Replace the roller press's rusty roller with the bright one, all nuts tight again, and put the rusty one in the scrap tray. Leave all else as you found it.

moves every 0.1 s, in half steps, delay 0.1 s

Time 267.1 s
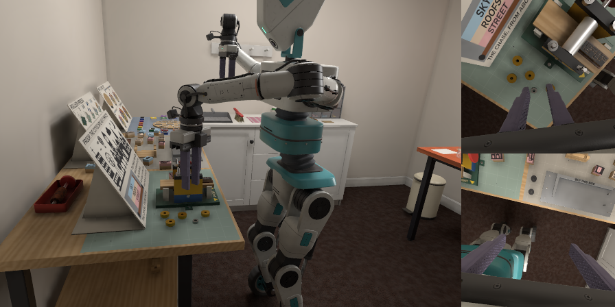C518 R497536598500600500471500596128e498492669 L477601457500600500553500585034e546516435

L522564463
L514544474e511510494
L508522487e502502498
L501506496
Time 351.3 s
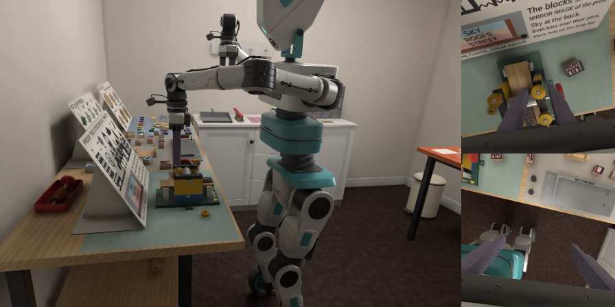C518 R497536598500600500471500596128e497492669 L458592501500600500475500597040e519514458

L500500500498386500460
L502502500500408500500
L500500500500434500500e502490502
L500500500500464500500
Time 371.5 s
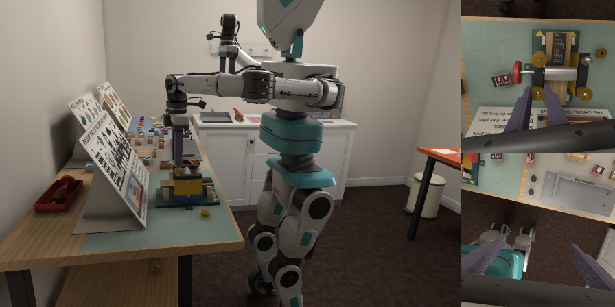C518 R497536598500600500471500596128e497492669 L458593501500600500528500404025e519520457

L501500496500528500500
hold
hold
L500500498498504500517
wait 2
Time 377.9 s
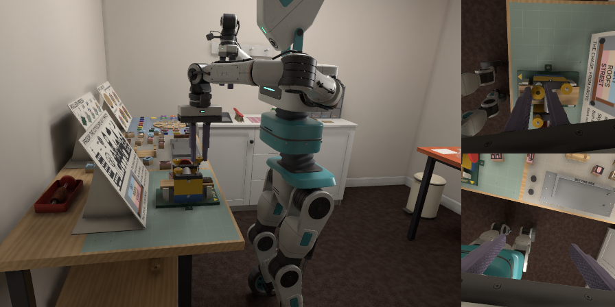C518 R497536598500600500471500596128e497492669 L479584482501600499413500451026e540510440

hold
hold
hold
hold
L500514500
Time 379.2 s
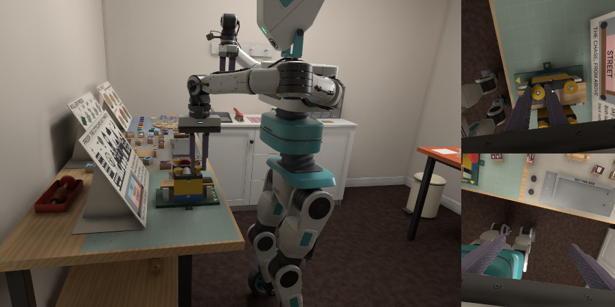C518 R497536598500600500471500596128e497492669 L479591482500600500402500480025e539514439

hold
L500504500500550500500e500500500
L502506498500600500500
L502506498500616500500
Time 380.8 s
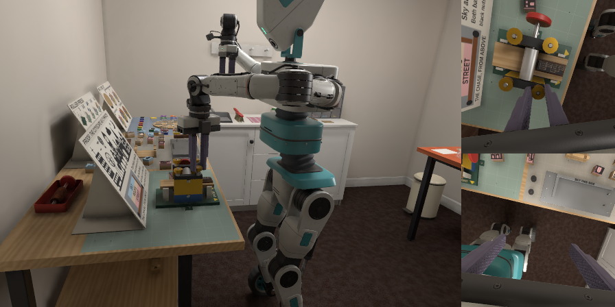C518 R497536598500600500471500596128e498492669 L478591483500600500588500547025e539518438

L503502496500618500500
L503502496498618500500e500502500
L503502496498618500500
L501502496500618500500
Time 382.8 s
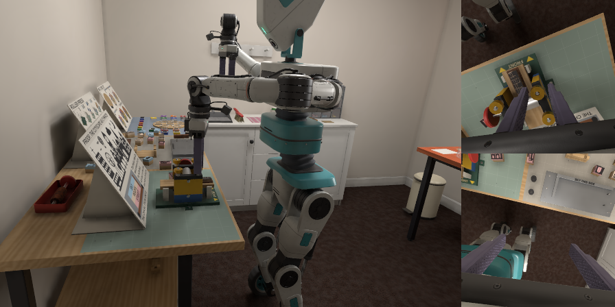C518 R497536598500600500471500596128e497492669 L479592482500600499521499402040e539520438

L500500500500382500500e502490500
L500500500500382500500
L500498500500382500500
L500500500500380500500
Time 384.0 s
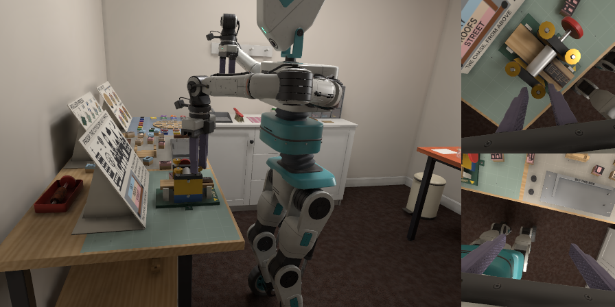C518 R497536598500600500471500596128e497492669 L479592482501600500523500597040e539516439

L500500500500382500500
L500500500500382500500e502496498
L500500500500386500460
L500500502500408502500
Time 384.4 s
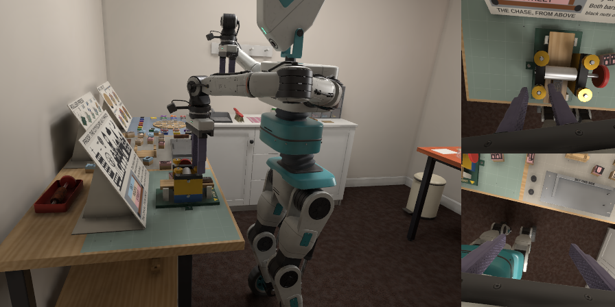C518 R497536598500600500471500596128e497492669 L479592482501600500439501579040e539515439

L500500500500434502500e502492500
L500500500500464500500
hold
hold
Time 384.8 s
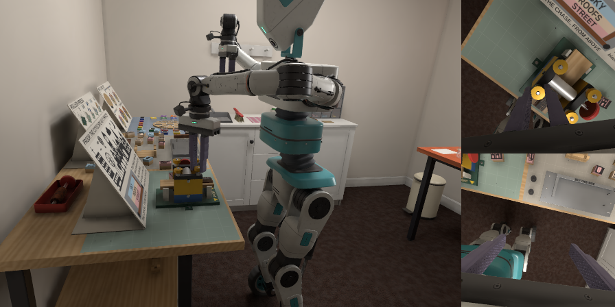C518 R497536598500600500471500596128e497492669 L478592482500600500412500547025e539514439

hold
hold
L502500498500550500500
L502500498500600498500
L502500498500618498500e500502500
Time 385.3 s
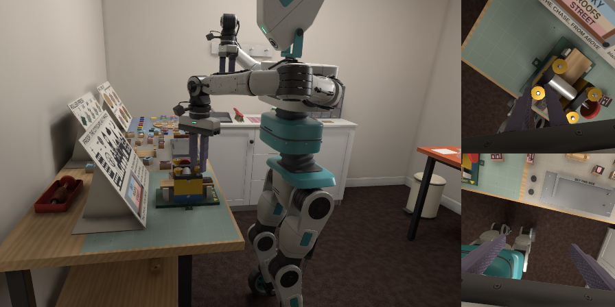C518 R497536598500600500471500596128e497492669 L478592482500600500427500568025e539516439

L502500498500620500500
L502500498500620500500
L502500498500620498500
L502500498500620498500e500500500
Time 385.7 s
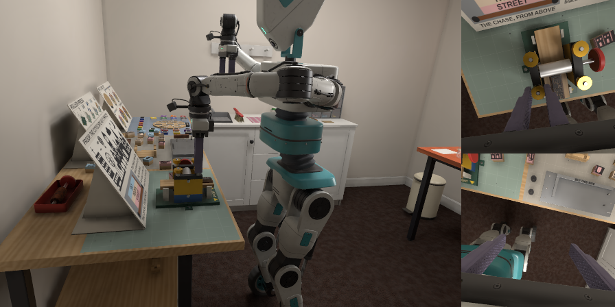C518 R497536598500600500471500596128e498492669 L478592482500600500496500600025e539516439

L502500498500620500500
L503500496500620500500
L503500496500620500500
L503500496500620500500e500500500
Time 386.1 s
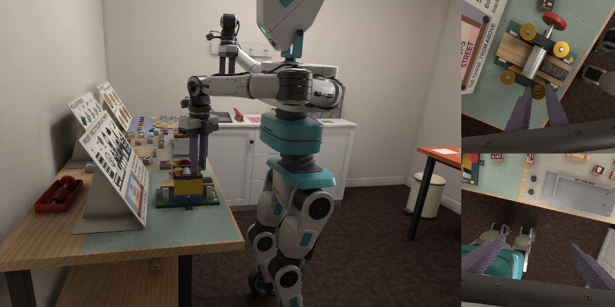C518 R497536598500600500471500596128e498492669 L478592483500600500582500557025e539518438

L503500496498620500500
L503500496498620500500
L503500496500620498500
L503500496500620498500e500500500
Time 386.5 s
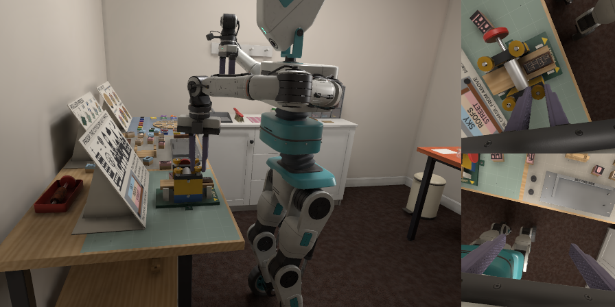C518 R497536598500600500471500596128e497492669 L479592483500600500596500471025e539519438

L503500496500620500500
L503500496500620500500
L503500496500620500500e500502500
L502500498500620500500
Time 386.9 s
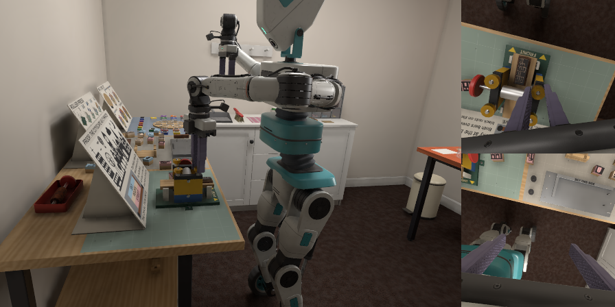C518 R497536598500600500471500596128e497492669 L479592482500600500537500407025e539520438

L502500498500612500515
L502500498500570500500
L502500498500526500500
hold
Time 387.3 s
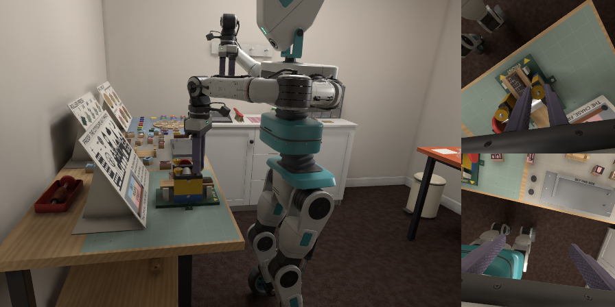C518 R497536598500600500471500596128e497492669 L479592482500600500475500403025e539521438

hold
hold
L498500500500492500500
L498500500498450500500e498494502
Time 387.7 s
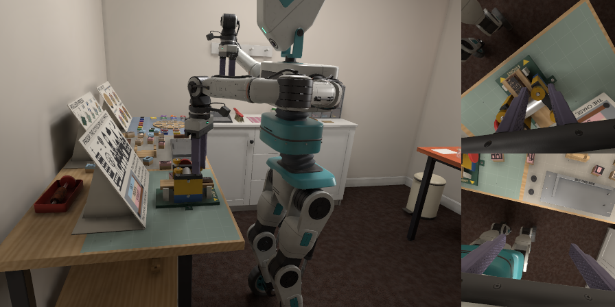C518 R497536598500600500471500596128e497492669 L479592482500600500474500404040e539521438

L500500500498406500500
L500500500500386500500e502490500
L500500500500382500500
L500498500500382500500
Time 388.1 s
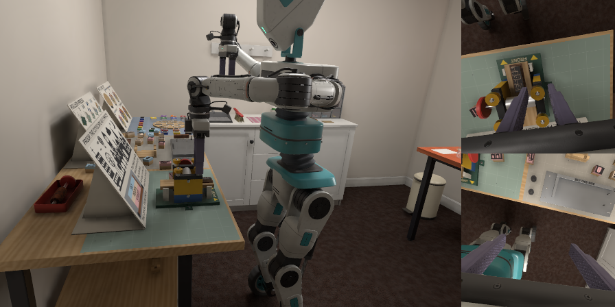C518 R497536598500600500471500596128e498493669 L479592482500600500542500409040e539519438

L500500500500382500500
L500502500500382500500e500494500
L500500500498382500500
L500498500498382500500
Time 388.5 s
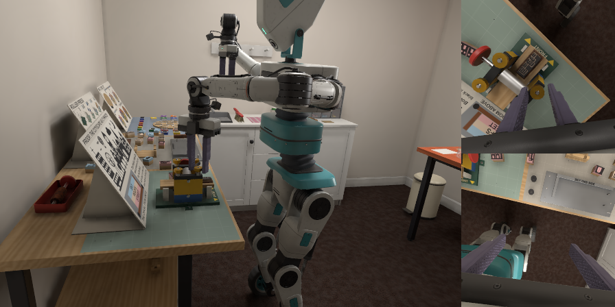C518 R497536598500600500471500596128e497492669 L479592482501600500597499476040e539518438

L500500500500382500500e502492500
L500500500500382502500
L500500500500382500500
L500500500500380500500
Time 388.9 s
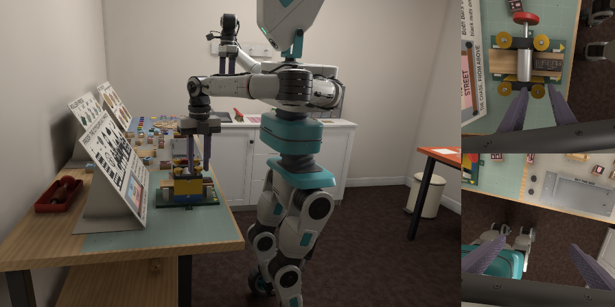C518 R497536598500600500471500596128e497492669 L479592482500600500580500561040e539518438

L500500500500380500500e500490502
L500500500500382500500
L500500500500382500500
L500500500500382500500
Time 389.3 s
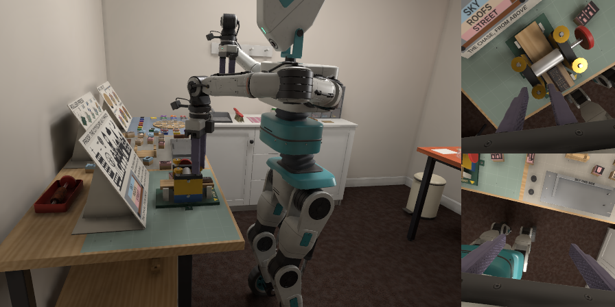C518 R497536598500600500471500596128e498492669 L479592482500600500502500600040e539516439

L500500500500382500500e498494502
L500500500500382500500
L500500500500382500500e500490502
L500500500500382500500
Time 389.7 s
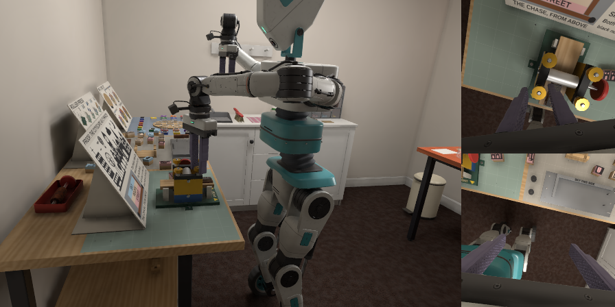C518 R497536598500600500471500596128e497492669 L479592482500600500423500564040e539515439

L500498500500382500500
L500500500500382500500e500490502
L500502500500388500460
L500500500500428500500
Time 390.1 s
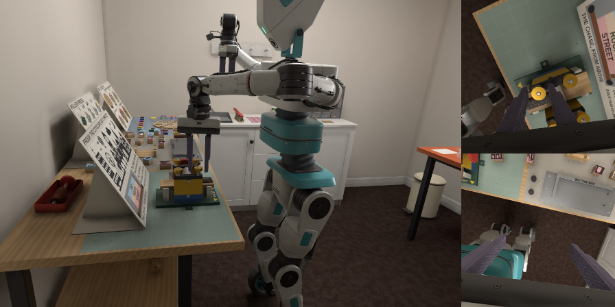C518 R497536598500600500471500596128e497492669 L479592482501600500402500480040e539513439

L500500500500470500500
L500500500
L500500500500498500500
hold
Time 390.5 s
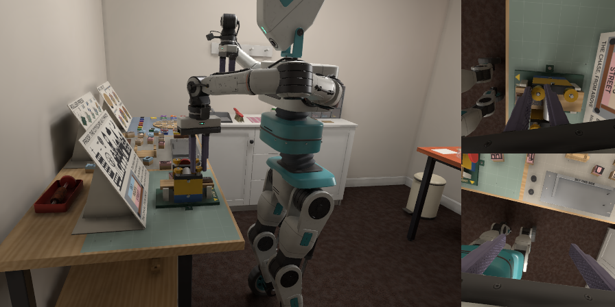C518 R497536598500600500471500596128e497492669 L479592482501600500409500458025e539513439

hold
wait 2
L500500500500550500500
L500500500500600500500e500504500
L500500502500618500500
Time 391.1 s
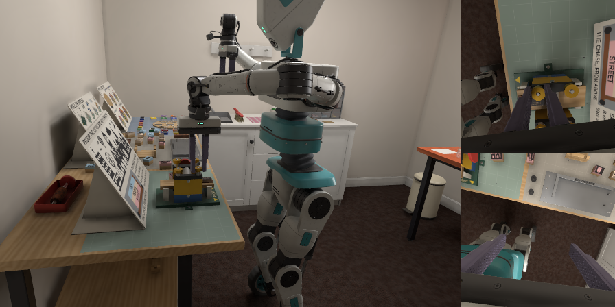C518 R497536598500600500471500596128e497492669 L479592482500600500400500493025e539514439

L502500502500618500500
L502500500500618500500e500506498
L504500501500618500500
L504500501500618498500e500500500
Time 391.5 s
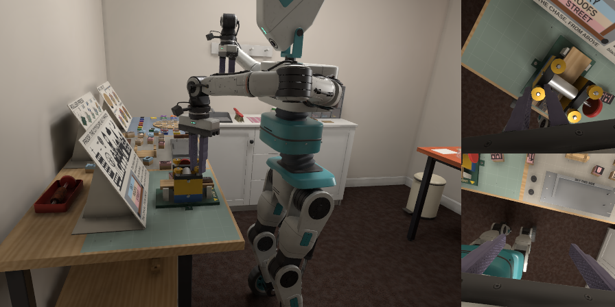C518 R497536598500600500471500596128e497492669 L478592482500600499432500573025e539516439

L504500501500620498500
L506500499500620498500
L506500499500618498500
L506500499500618498500e500500500
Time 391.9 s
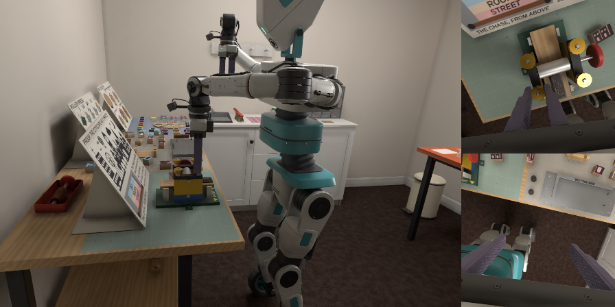C518 R497536598500600500471500596128e498492669 L478592482500600500504500600025e539517439

L507500497500618498500
L505500497498618498500
L505500495498618498500
L505500495498618498500e502500498
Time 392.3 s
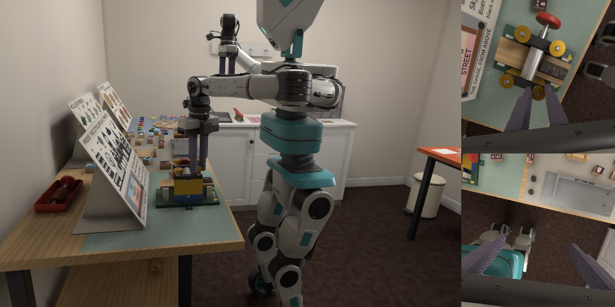C518 R497536598500600500471500596128e498492669 L478592483500600500587500549025e539518439

L505500495498618498500
L503500494498618500500
L503500494500618500500e502502498
L501500494500618500500
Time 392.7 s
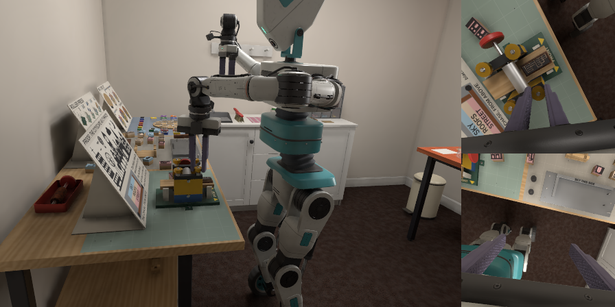C518 R497536598500600500471500596128e497492669 L479592483500600500596500473025e539519438

L501500494498618500500
L499500494498618500500e500500500
L499500494500618500500
L499500496500618500500
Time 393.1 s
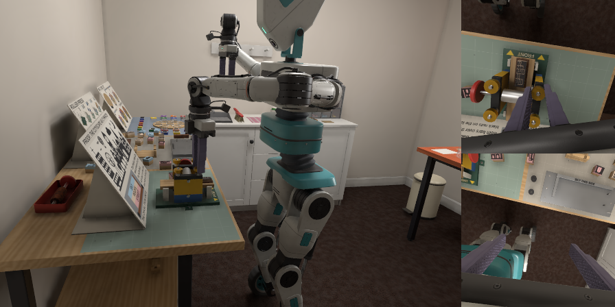C518 R497536598500600500471500596128e497492669 L479592483500600500528500404025e539520438

L499500496500610500515
L498500498500568500500
L498500498500524500500
hold
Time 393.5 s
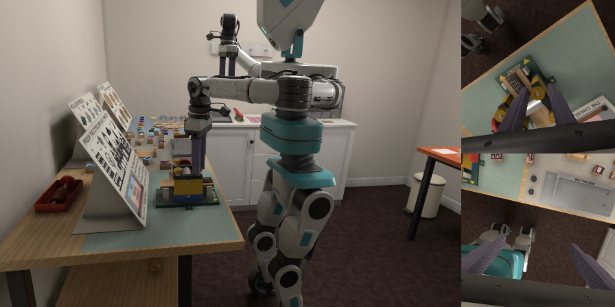C518 R497536598500600500471500596128e497492669 L479592482500600500476500403040e539521438

L500500500500492500500e498494502
L500500500500450500500e500488502
L500500500500404500500
L500500500500384500500
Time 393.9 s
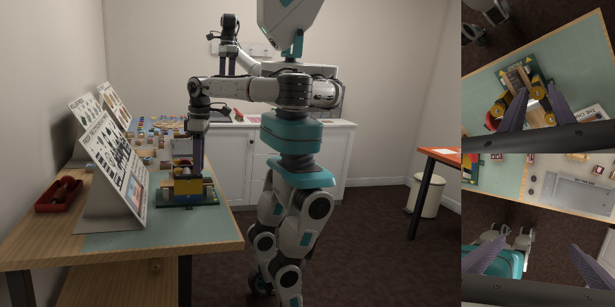C518 R497536598500600500471500596128e498493669 L479593482500600500513500401040e539520438

L500498500498382500500
L502500500498382500500e498494502
L500500500500382500500
L500500500500382502500
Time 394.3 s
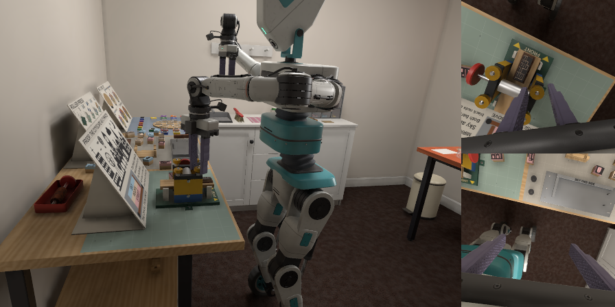C518 R497536598500600500471500596128e497492669 L479592482501600500585499448040e539519438

L500502500500382500500e502490500
L500500500500382500500
L500498500500382500500
L500500500500382500500
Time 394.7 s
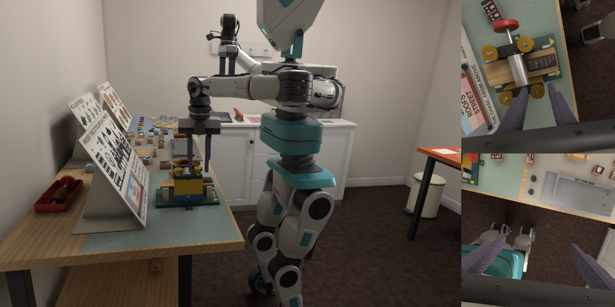C518 R497536598500600500471500596128e498492669 L479592482500600500594500534040e539518438

L500500500500380500500e498494502
L500500500498380500500
L500500500500382500500
L500502500500382500500e500492502
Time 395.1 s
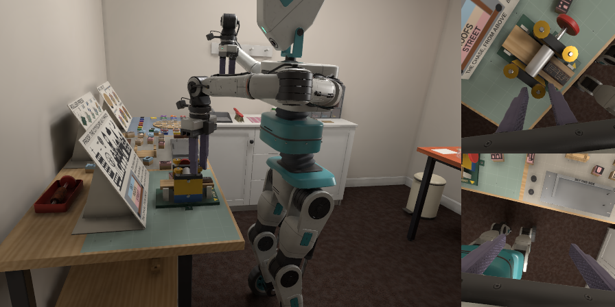C518 R497536598500600500471500596128e497492669 L479592482500600499542500591040e539517439

L500500500500382500500
L500498500500382500500
L500500500500382500500e500492502
L500500500500382500500
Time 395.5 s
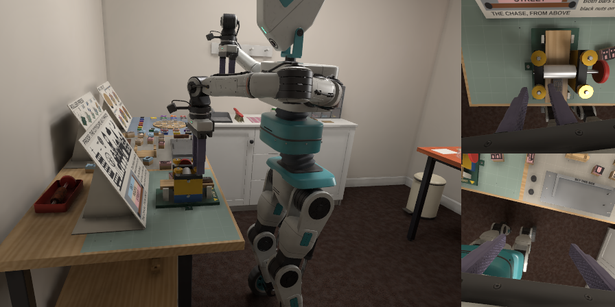C518 R497536598500600500471500596128e497492669 L479592482501600500445501584040e539516439

L500498502500386500460
L500500500500408500500
L500502500500434500500
L500500500500464500500
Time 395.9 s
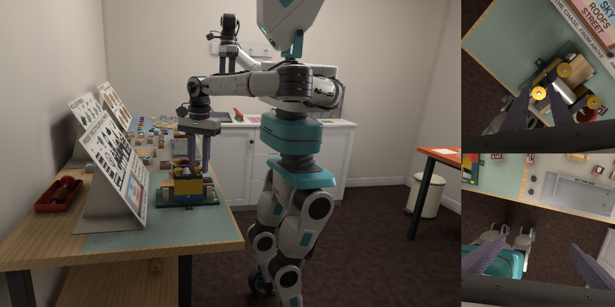C518 R497536598500600500471500596128e498492669 L478592482500600500404500529026e539515439

hold
hold
hold
hold
L502500498500550500500e500498500
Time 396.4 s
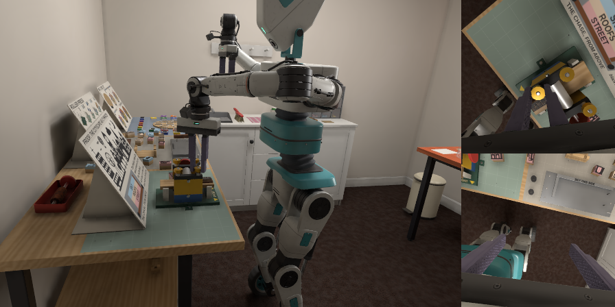C518 R497536598500600500471500596128e497492669 L478592482500600500403500523025e539515439

L502500498500600500500
L502500498500620500500e500500500
L502500498500622500500
L502500498500620500500
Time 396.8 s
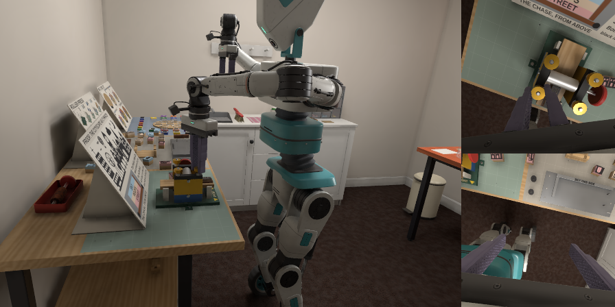C518 R497536598500600500471500596128e497492669 L478592482500600500441500581025e539515439

L502500498500620500500
L504500499500622500500e502502498
L504500499500622500500
L505500497500620498500
